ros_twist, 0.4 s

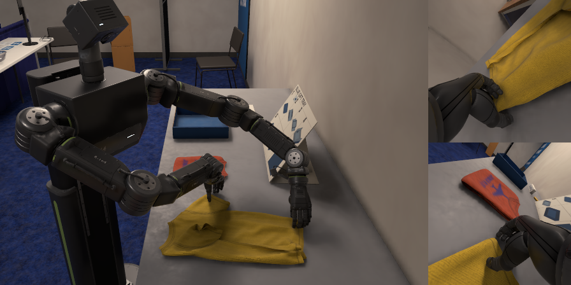R 290 255 13, 1 0 -100, -45 89 -1, 43, tips 12 11 104, 18 66 105, 3 67 105, -10 67 102, -23 69 92. L 599 298 13, 1 0 -100, -57 82 -1, 43, tips 13 -12 105, 17 -67 106, 4 -67 105, -10 -67 102, -23 -69 92. Base. Camera 939 -651 808, -51 73 -46, 82 58 1

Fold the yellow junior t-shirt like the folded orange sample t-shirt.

right_twist: {linear: {x: 0.005, y: -0.004, z: 0.006}, angular: {x: 0.00, y: 0.00, z: 0.00}}
right_gripper: {position: 0.029}
right_thumb: {thumb_x: -0.002, thumb_y: 0.004, thumb_z: 0.000}
right_index: {index_x: 0.000, index_y: -0.012, index_z: 0.000}
right_middle: {middle_x: 0.000, middle_y: -0.012, middle_z: 0.000}
right_ring: {ring_x: 0.000, ring_y: -0.014, ring_z: 0.000}
right_little: {little_x: 0.000, little_y: -0.012, little_z: 0.000}
left_twist: {linear: {x: 0.003, y: -0.002, z: 0.005}, angular: {x: 0.00, y: 0.00, z: 0.00}}
left_gripper: {position: 0.027}
left_thumb: {thumb_x: 0.000, thumb_y: -0.008, thumb_z: 0.000}
left_index: {index_x: 0.000, index_y: 0.012, index_z: 0.000}
left_middle: {middle_x: 0.000, middle_y: 0.011, middle_z: 0.000}
left_ring: {ring_x: 0.000, ring_y: 0.012, ring_z: 0.000}
left_little: {little_x: 0.000, little_y: 0.012, little_z: 0.000}
cmd_vel: {linear: {x: 0.000, y: 0.000}, angular: {z: 0.000}}
